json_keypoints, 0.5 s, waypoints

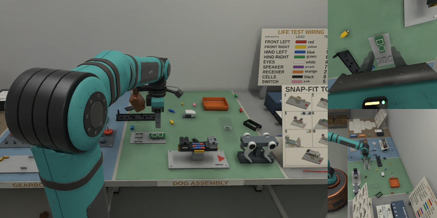R 599 13 91, 0 -1 -100, -96 -29 0, 49. Camera -208 -238 616, 84 24 -48, 27 -96 0
{"arm": {"points": [598.5, 14.0, 211.4, 631.5, 23.0, 91.3, 565.5, 3.1, 91.4]}}

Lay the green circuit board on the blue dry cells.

{"arm": {"points": [601.8, 26.3, 169.3, 635.1, 36.4, 49.4, 569.2, 16.4, 49.2]}}
